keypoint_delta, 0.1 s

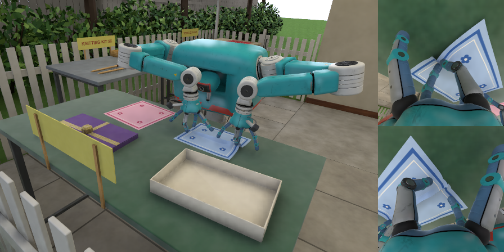R 28 462 925, 4 100 -2, 47 0 88, 46, tips 0 -30 123, 96 0 109, 0 29 123, -96 0 109. L 204 457 808, -4 100 3, -46 1 -89, 0, tips 0 6 124, 76 0 122, 0 -6 124, -76 0 122. Base. Camera 1284, 2 44 90, 100 -5 0

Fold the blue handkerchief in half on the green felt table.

R500508502499501495503501503t500500500i499500501m500500500r499500499 L500503499497499497501499505t500483489i500500500m500523484r500500500 B500500500
